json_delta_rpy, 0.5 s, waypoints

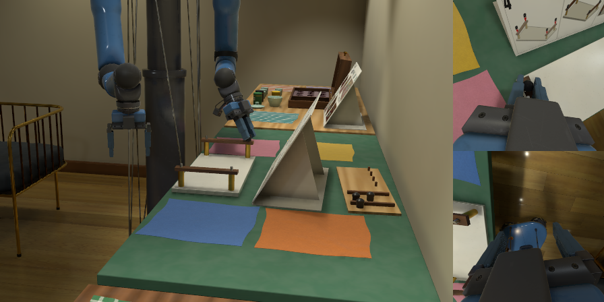R 527 -142 915, 0 0 -100, 0 -100 0, 94. L 283 268 898, 45 32 -83, 57 -82 0, 21. Base. Camera 2116 -130 1338, -95 17 -26, 17 99 2

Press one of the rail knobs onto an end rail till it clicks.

{"right": {"position": {"x": 0.2, "y": 0.8, "z": 0.2}}, "left": {"position": {"x": 0.0, "y": 0.1, "z": -4.3}, "rotation": {"roll": -0.5, "pitch": 0.3, "yaw": 0.3}, "grip": 0.00}, "base": {"forward": -0.2, "left": 0.1, "turn_left": 0.0}}
